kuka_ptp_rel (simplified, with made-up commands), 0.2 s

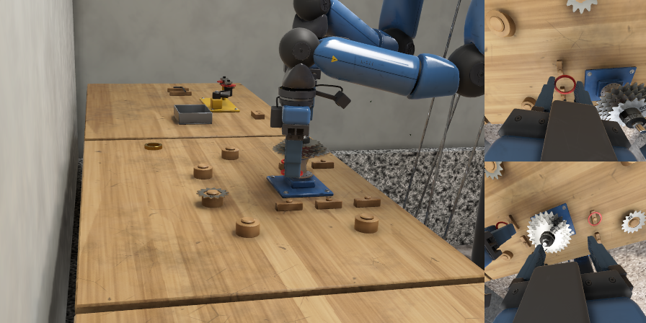R joints -30 3 113 0 -114 40, 402 -30 158, 4 3 -100, -18 -98 -4, 85. L joints -12 7 95 0 -101 -3, 470 131 82, 1 0 -100, -26 -97 0, 41. Torso joints 828. Base. Camera 835 1271 430, -22 -94 -27, -97 22 3

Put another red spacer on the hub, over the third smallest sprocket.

R: PTP_REL {A1 6.87, A2 -6.11, A3 6.71, A4 -0.07, A5 0.01, A6 -12.84}
R: GRIP(85.2)
L: PTP_REL {A1 -5.74, A2 -0.43, A3 8.43, A4 0.36, A5 -7.16, A6 5.86}
L: GRIP(28.6)
